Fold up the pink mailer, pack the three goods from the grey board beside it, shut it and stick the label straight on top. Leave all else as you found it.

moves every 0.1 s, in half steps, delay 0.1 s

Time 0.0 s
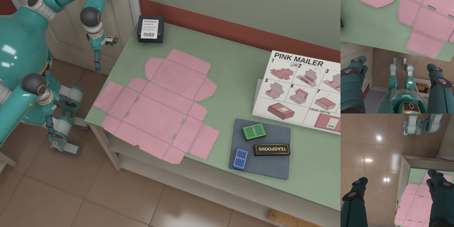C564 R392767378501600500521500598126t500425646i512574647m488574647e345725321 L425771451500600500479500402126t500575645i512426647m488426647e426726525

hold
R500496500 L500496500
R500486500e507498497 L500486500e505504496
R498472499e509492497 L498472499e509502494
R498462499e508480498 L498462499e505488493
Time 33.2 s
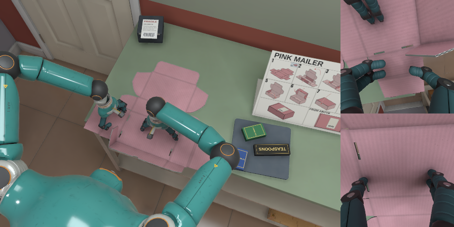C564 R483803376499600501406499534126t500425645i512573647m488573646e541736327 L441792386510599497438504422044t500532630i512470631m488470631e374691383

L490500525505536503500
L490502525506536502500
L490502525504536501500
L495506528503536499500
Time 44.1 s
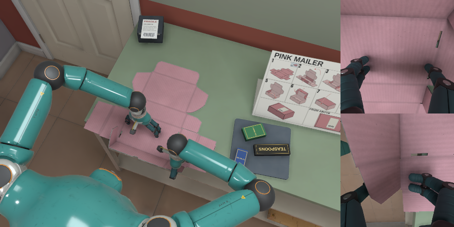C564 R503802341500600500534500594043t500469630i512530631m488529631e565735298 L469801381502600500407502537121t500569645i512431646m488431646e405703383

R516470540501500503500 L501532498
R509472547503500507500e498480513 L501532498502500511500
R500478550503500509500t500500499e497484515
R488482550504500512500 Lm500501500
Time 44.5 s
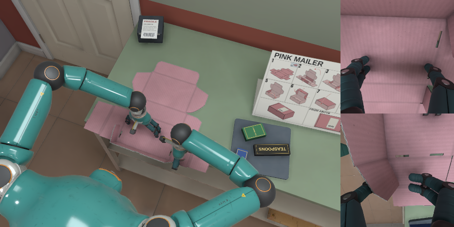C564 R505797349497600501534500594044t500468631i512530631m488529631e564732300 L469801381502600500407502537120t500569646i512432647m488432647e405704383

R477486547504500515500t500501498
R467490541506500516500t500502498
R460492531506500516500
R454498517506500516500 Lt500495501
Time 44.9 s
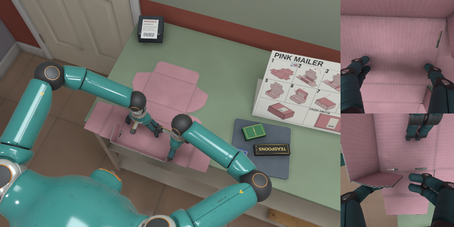C564 R498794358487599505534500594044t500468629i512530631m488529631e562733304 L469801381502600499407502537120t500570646i512432647m488432646e405704383

R449506507504500515500
R450516495502500511500t500501500
R458522491 Lt500495501
R471522490 Lm500501501
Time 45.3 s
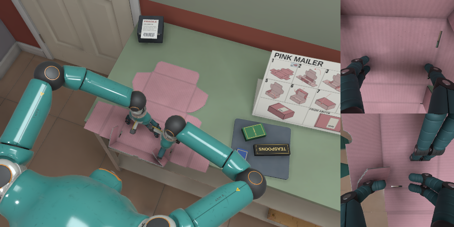C564 R486796358478597508533500594042t500470628i512530631m488529631e559738307 L469801381502600499407502537120t500570645i512432646m488432646e405704383

R481516492t500500501
R493510495
Rt500499501
hold
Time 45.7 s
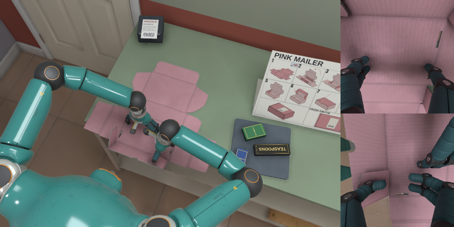C564 R483798356478597508533500594042t500470629i512530631m488529631e558740308 L469801381502600499407502537121t500570645i512432646m488431646e405704383

R507500505
R519490511t500499501 Li500499501
R538482516501500498500 Lt500494502
R560480514497500493500t500499500 Lm500502501
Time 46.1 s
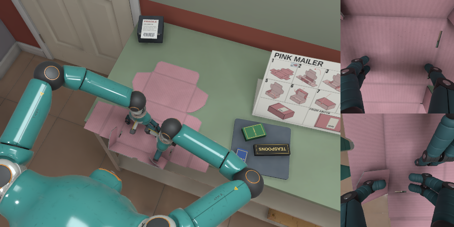C564 R487796358478597508534500594043t500469630i512530631m488529631e559738307 L469801381502600499407502538120t500569645i512432647m488431647e405704383

R572484508496498488500t500499500
R570490497499488487500
R556498485501478491500
R540502484505472496500 L499530497503500509500
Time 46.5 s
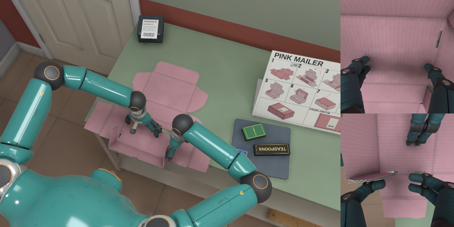C564 R500793358485599506528498596044t500469630i512530631m488529631e563733303 L469801381502600499407502538120t500569645i512432647m488432647e405704383

R529500486510468500500 L499528497503500507500
R525500485512466501500e519480465 L499526497i500499500
R523500484509464501500 L499524497502500504500
R523498487509466501500
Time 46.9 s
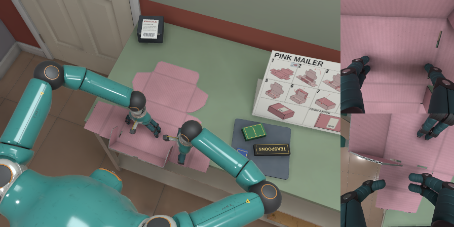C564 R506793354484598510503491600044t500469630i512530631m488529631e567730295 L469801381502600499407502538120t500570645i512432647m488432647e404704383

R523500487509466501500 Lm500502500
R523500484509466501500
R523500484509466501500
R526500486511466502500
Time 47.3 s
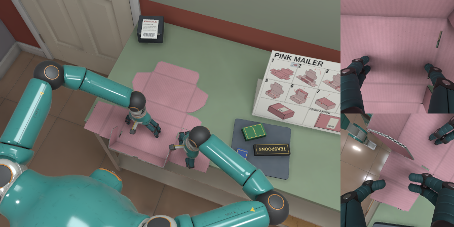C564 R511792350481597512478484596044t500469630i512530631m488529631e570727287 L469801381502600500407502538120t500570645i512432647m488432647e404703383

R526502486509466501500 Lt500493501
R525502485509466501500 Lm500501500
R526504486509464501500 Li500499500
R526504486509464501500
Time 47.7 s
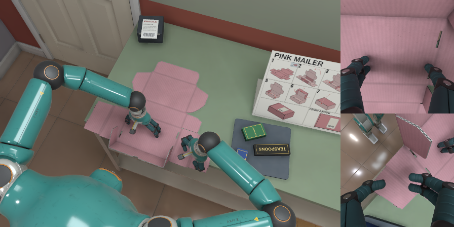C564 R516792347477596514454476585044t500469630i512530631m488529631e573723279 L469801381502600500407502538120t500569645i512432647m488432646e404704383

R528506488509466501500
R528506488511466502500 Lt500494502
R528506488508466503500
R528504488509466501500 Lt500493503m500501501
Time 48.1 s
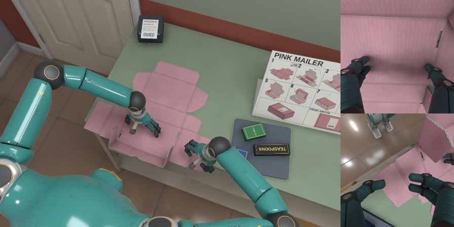C564 R521793344472595515434470568044t500469630i512530631m488529631e574720272 L469801381502600500407502538120t500569645i512432646m488432646e404704383

R528504488511464502500
R526506486509464501500
R526510486509466501500
R525520485509468501500
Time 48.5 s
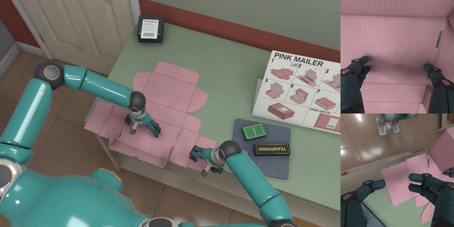C564 R527794340467594514419465546044t500469630i512530631m488529631e574718266 L469801381502600500407502538120t500569646i512432647m488432647e404703383

R518532484509472501500 Li500501500
R508542484504484501500 Li500501500
R502544487
R501528496
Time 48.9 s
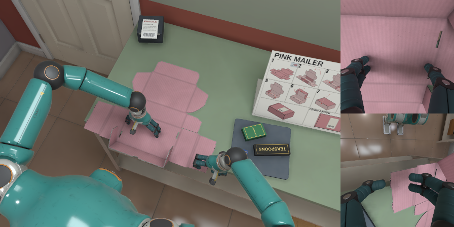C564 R530801337465593513413462531044t500469630i512530631m488529631e574719263 L469801381502600500407502538120t500569646i512432646m488432647e405703383

hold
Li500500501
hold
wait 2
R502502501 Lt500493501
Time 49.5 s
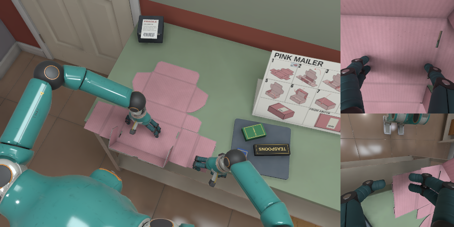C564 R530803336465593513413463531044t500469630i512530631m488529631e574720263 L469801381502600500407502538120t500569646i512432647m488432647e404703383

R502504501
hold
hold
R495518504500502500500e500506507 Li500501500
R490532508500504500500e500516514 Lt500493502
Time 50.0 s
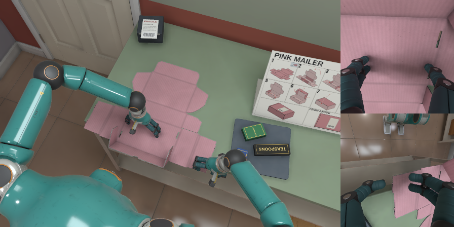C564 R530803336465593513413463531044t500469630i512530631m488529631e574720263 L469801381502600500407502538120t500569645i512432647m488432647e404703383

R483530510
R478520511
R474508514
R472500512t500506500i500496500m500496500 Lt500493503
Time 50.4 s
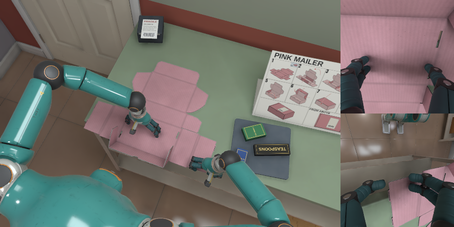C564 R526808338465593514413462532044t500469630i512530631m488529631e574724266 L469801381502600500407502538120t500569645i512432646m488432647e404703383

R482480509i500495500m500495500 Li500501501
R494460508t500506500i500495500m500495500
R502452518i500495500m500495500
R503456528t500498499i500495500m500495500
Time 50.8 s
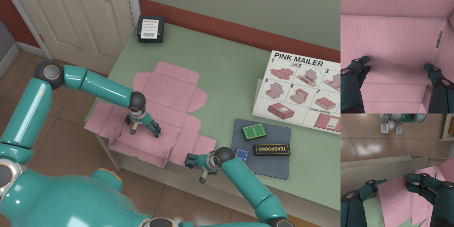C564 R522804340465593514413462532035t500474630i512525630m488525630e574724268 L469801381502600500407502538120t500569646i512432647m488432647e404703383

R501458537t500497499i500495500m500495500 Lm500500501
R500462539499500502500i500495500m500495500
R497462539i500495500m500495500
R495462540i500495500m500495500 Lm500499500
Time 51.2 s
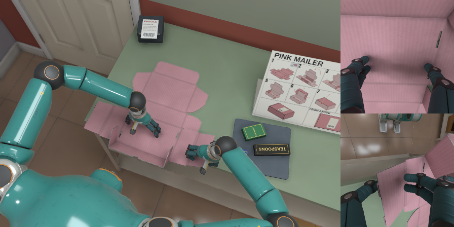C564 R522795346465593514413462533031t500471630i512520630m488519630e574722272 L469801381502600500407502538120t500569646i512432647m488432647e404703383

R492466540i500495500m500495500 Lt500493501
R487468540i500495500m500495500
R487474533i500495500m500495500
R491482523i500495500m500495500
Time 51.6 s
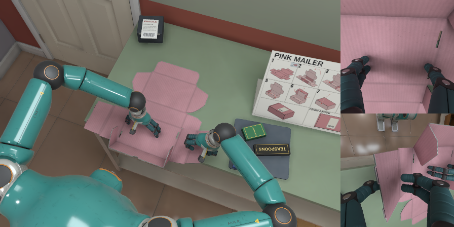C564 R520787354465593513413462533026t500470630i512514631m488514630e573723279 L469801381502600500407502538120t500569645i512432647m488432647e404703383

R497492512t500495502i500495500m500495500
R501498506i500495500m500495500
Ri500495500m500495500 Li500502500m500500499
Rt500503500i500498499m500498499
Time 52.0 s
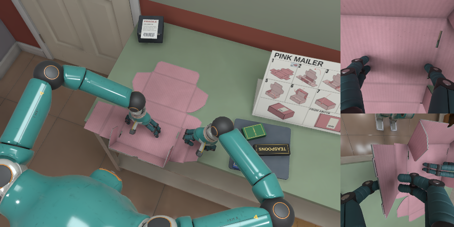C564 R518784357465593513413462533024t500467631i512508631m488508631e572723282 L469801381502600500407502538120t500569645i512432647m488432647e404703383

Rt500513496i500493495m500493495
Rt500521491i500489491m500489491 Li500502501
Rt500520491i500488492m500488492
Rt500517491i500488494m500488494
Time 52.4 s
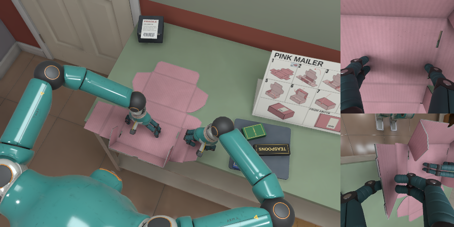C564 R518784357465593513413462533007t500476628i512501626m488501626e572723282 L469801381502600500407502538120t500569645i512432646m488432646e405704383

R501502503t500514492i500487496m500487496 Lm500500501
R493498507498500496500t500515492e496492517 Lt500493503i500503502
R480494511495500489500t500517490i500488494m500488494
R471494514492500480500t500519488m500489492
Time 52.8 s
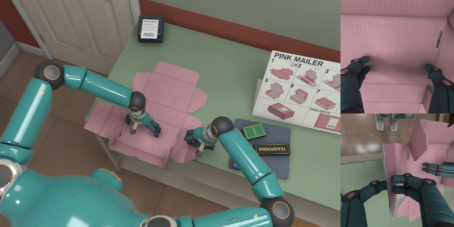C564 R518783358466593513413463533000t500481628i512496627m488496627e572722283 L469801381502600500407502537120t500569645i512432646m488432646e404704383

R467496516489500473500i500489492 Lt500492502
R471504514487500469500m500489491
R479518513487500469500
R490534508487500469500
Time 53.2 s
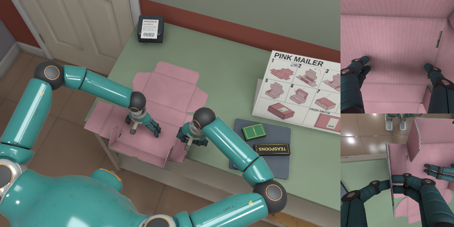C564 R512782360484598506408482535000t500481628i512496628m488496628e568722296 L469801381502600500407502537120t500569646i512432647m488432647e405703383

R499546504489500470500
R502552504491500474500
R499552504492500480500 Lt500493501m500499500
R494544505492500483500
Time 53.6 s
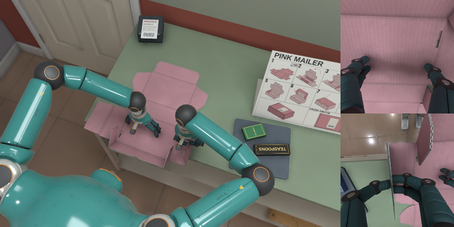C564 R512791359508600497407509535000t500481628i512496628m488496628e560726309 L469801381502600500407502537120t500569646i512432647m488432647e404703383

R490532508495500487500t500514492i500491493m500491493
R493520507497500493500t500505498i500497498m500497498 Lt500493502
Rt500499500i500501500m500501500
Rt500498500i500502500m500502500
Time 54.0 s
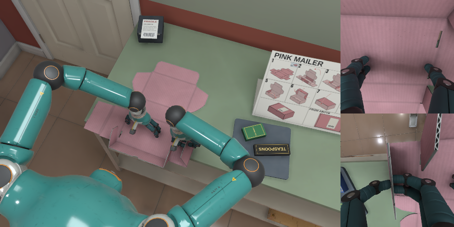C564 R511795360517598494408518535000t500481628i512496628m488497628e557728314 L469801381502600500407502537120t500569645i512431647m488432647e404704383

Rt500497500i500503500m500503500
Rt500496501i500504501m500504501
Rt500489503i500519502m500519502 Li500504501
Rt500483504i500528502m500528502
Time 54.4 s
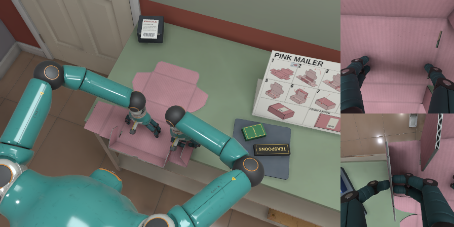C564 R511796360517598494408517535007t500477627i512500628m488500628e557728314 L469801381502600500407502537120t500569645i512432647m488432647e404704383

R502504501t500480508i500524502m500524502
Rt500484507i500517501m500517501 Lt500493503
Rt500490505
Rt500496503 L498524499
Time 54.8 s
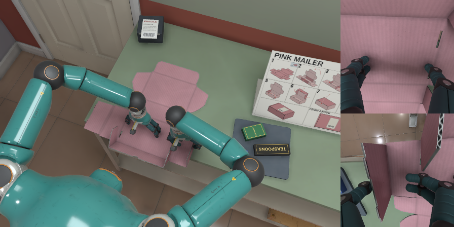C564 R511797360516598494408517535052t500457635i512526630m488526630e557728314 L469801381502600500407502537120t500570645i512432646m488432647e404703383

R502502501t500501502 Li500503502
R507500500503500507500t500504502
R514496497504500515500t500507500
R521490495507500522500t500508499
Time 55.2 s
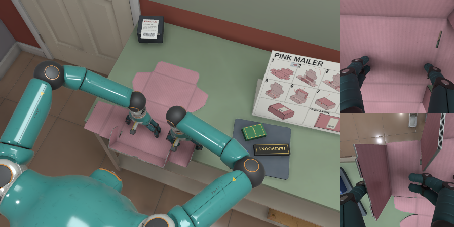C564 R512796360515599495408515535060t500453638i512530631m488530631e558728312 L469801381502600500407502537120t500569646i512432647m488432647e405703383

R524486492510500528500t500509497
R531490490512500532500t500508496 Li500504501
R533494498511500530500t500505497 Lt500494501
R534496535508500517500t500501499
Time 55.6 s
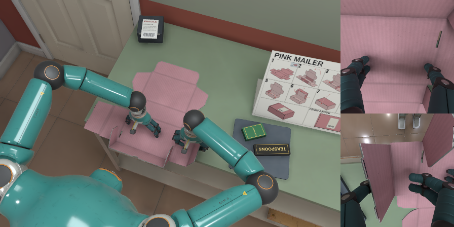C564 R516794358495600502407494535050t500463635i512530631m488530631e566726299 L469801381502600500407502537120t500569646i512432647m488432647e405703383

R535500577503500507500t500501498e486502531
R536502597t500503496
R532508595t500505496
R513530577
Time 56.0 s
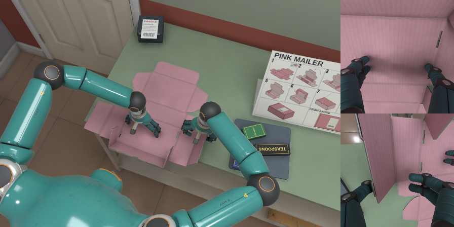C564 R523793372487599505407486535047t500465632i512530631m488530631e565727302 L469801381502600500407502537120t500569645i512432646m488432647e404703383

R494552559500500500500 Lm500501500
R488560535
R493552514
R497536505 Li500504502
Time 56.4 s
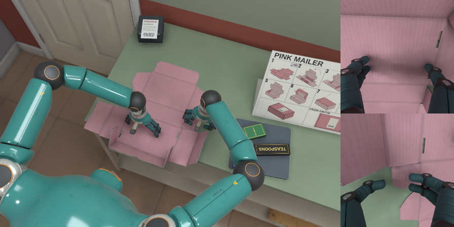C564 R523803385487599504407486535044t500469630i512530631m488530631e557735312 L469801381502600500407502537120t500570645i512432646m488432646e405704383

R499524502
R500514500
hold
Rt500499501
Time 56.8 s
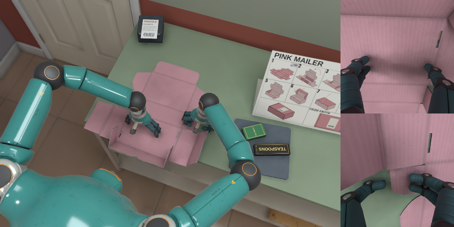C564 R523806385487599505407486535043t500470628i512530631m488530631e556736312 L469801381502600500407502537120t500569645i512432647m488432646e404704383

hold
R499508502t500499502
R492506504499498502500
R484506509t500499502
R480506511499498502500t500499502 Lt500493502
R483508508 Lm500500501
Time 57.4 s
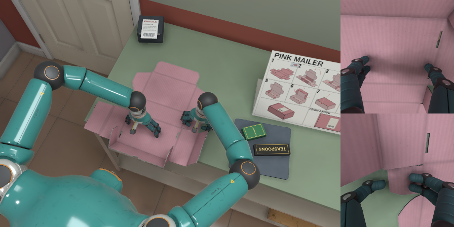C564 R522806386487599505407487534044t500469629i512530631m488530631e555736314 L469801381502600500407502537120t500569645i512432647m488432646e404704383

R489508505
R493506503t500501502
R493492503
R491474503t500503501
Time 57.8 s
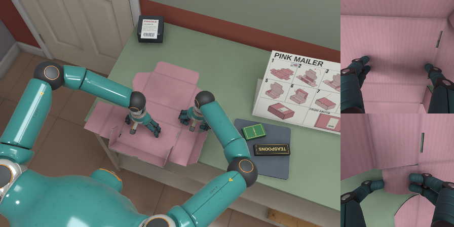C564 R520806387488599504407487534046t500466630i512530631m488530631e554736315 L469801381502600500407502537120t500569645i512432647m488432647e404704383

R486456507e501474506
R476448510t500506499e498468511
R463450516502498501500t500507498 Li500504501
R450458520t500508497 Lm500500499
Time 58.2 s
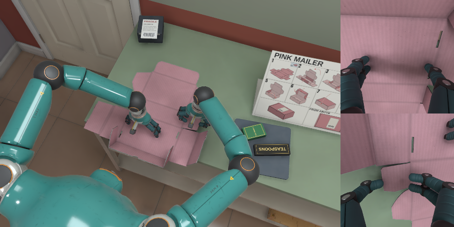C564 R518798387488599504407487534049t500464632i512530631m488530631e554731316 L469801381502600500407502537120t500569645i512432647m488432647e404703383

R441472523t500510497
R434492525t500510498
R434512525t500508500
R438526523t500502503
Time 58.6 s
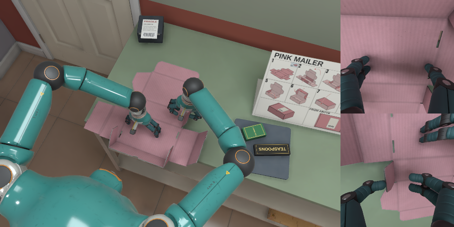C564 R507789391488599505407487533040t500472626i512530631m488530631e549728322 L469801381502600500407502537120t500570645i512432646m488432646e404704383

R445536521t500497505
R450538520t500495503
R460538516t500495502 Lm500500501
R467542514t500495501
